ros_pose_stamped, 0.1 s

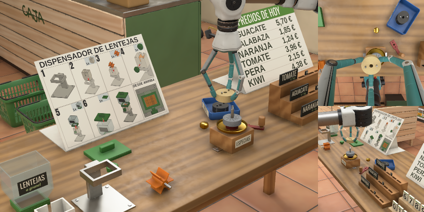R 532 -57 177, 1 1 -100, -62 -79 -1, 51, tips 0 -31 198, 28 16 199, -28 16 199. Camera -355 1088 818, 65 -63 -43, -71 -71 -3
pose: {position: {x: 0.5318, y: -0.0575, z: 0.1774}, orientation: {x: -0.945, y: 0.327, z: -0.005, w: 0.005}}
gripper: {position: 0.0509}
thumb: {thumb_x: 0.0000, thumb_y: -0.0312, thumb_z: 0.1982}
index: {index_x: 0.0280, index_y: 0.0160, index_z: 0.1987}
middle: {middle_x: -0.0276, middle_y: 0.0162, middle_z: 0.1986}

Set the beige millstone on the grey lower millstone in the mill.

pose: {position: {x: 0.5173, y: -0.0781, z: 0.1623}, orientation: {x: -0.936, y: 0.352, z: 0.002, w: 0.000}}
gripper: {position: 0.0359}
thumb: {thumb_x: 0.0000, thumb_y: -0.0127, thumb_z: 0.1937}
index: {index_x: 0.0027, index_y: 0.0022, index_z: 0.1909}
middle: {middle_x: -0.0027, middle_y: 0.0014, middle_z: 0.1908}
